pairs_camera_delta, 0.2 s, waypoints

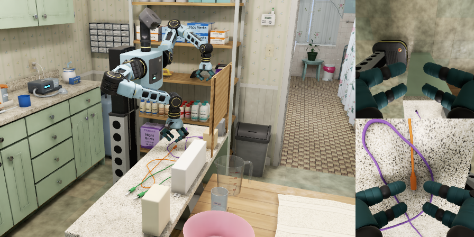R -16 117 1690, 0 93 36, -91 -15 39, 22, tips 19 -19 109, 19 19 109, -19 19 109, -19 -19 109. L 184 -250 2262, -1 95 33, 94 12 -32, 22, tips 19 19 109, 19 -19 109, -19 -19 109, -19 19 109. Base. Camera 1563, 1 -94 -33

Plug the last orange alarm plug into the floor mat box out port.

R: position x=-4 y=+26 z=-10 rotation rx=-0.6 ry=-1.5 rz=-0.3 grip=+1 thumb thumb_x=+0 thumb_y=+0 thumb_z=-1 index index_x=+0 index_y=+0 index_z=+0 middle middle_x=+0 middle_y=+0 middle_z=+0 ring ring_x=+0 ring_y=+0 ring_z=+0 | L: position x=+0 y=+0 z=+0 rotation rx=+0.1 ry=+0.0 rz=+0.0 grip=-1 thumb thumb_x=+0 thumb_y=+0 thumb_z=+0 index index_x=+0 index_y=+0 index_z=+1 middle middle_x=+0 middle_y=+0 middle_z=+1 ring ring_x=+0 ring_y=+1 ring_z=+1 | base forward=+0 left=+0 turn_left=+0.0
